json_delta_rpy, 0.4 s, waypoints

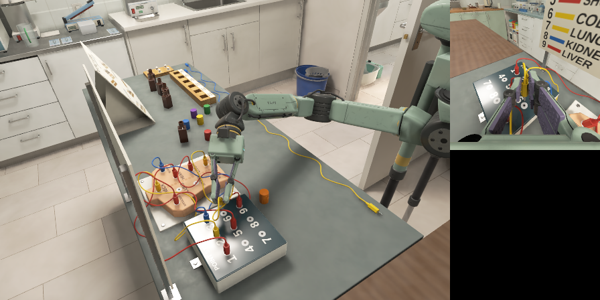R 838 -151 122, 56 71 -43, 79 -62 2, 13. Base. Camera 1032 283 611, -35 -71 -60, -87 49 -7

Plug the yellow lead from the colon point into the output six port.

{"arm": {"position": {"x": -1.4, "y": 0.2, "z": -20.0}, "rotation": {"roll": -0.1, "pitch": 0.0, "yaw": 0.7}, "grip": 0.09}, "base": {"forward": 0.0, "left": -0.2, "turn_left": 0.0}}
